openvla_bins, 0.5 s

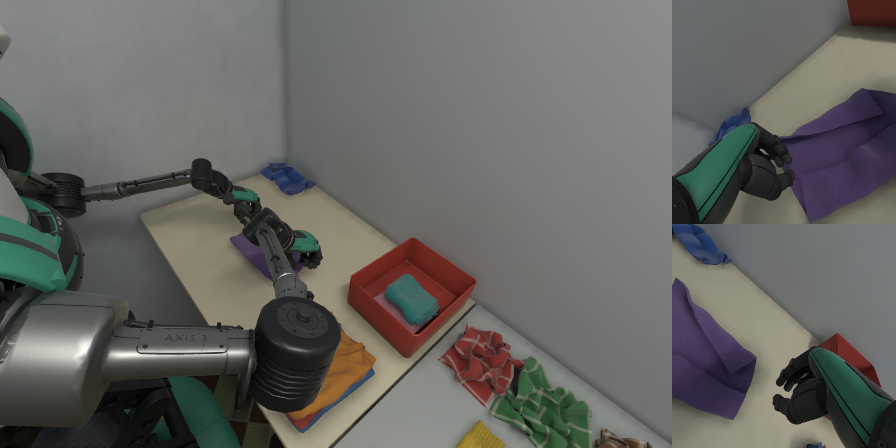R -97 102 841, -6 76 65, 70 -43 57, 11, tips 15 35 124, 21 61 125, 4 61 125, -13 61 121, -27 63 110. L -268 -9 991, -7 77 64, -75 38 -54, 9, tips 15 -36 123, 21 -58 125, 4 -62 125, -12 -60 121, -28 -62 110. Base. Camera 707, 8 -77 -63

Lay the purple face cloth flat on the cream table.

127 128 128 129 127 127 33 127 124 129 128 127 129 128 127 129 128 128 128 128 128 128 127 128 129 126 127 127 0 130 116 124 128 135 125 128 131 126 128 128 128 128 128 128 128 128 128
